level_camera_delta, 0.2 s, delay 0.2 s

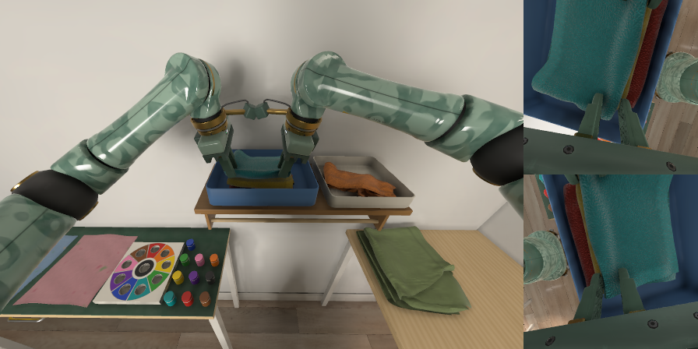R 54 239 374, -20 96 20, 1 -20 98, 22. L -77 241 378, 19 96 19, -1 20 -98, 22. Base. Head 0 34. Camera 1487, 0 57 82, 100 0 0

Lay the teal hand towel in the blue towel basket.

R501475485497500500503 L500474485496500499500 B500500500
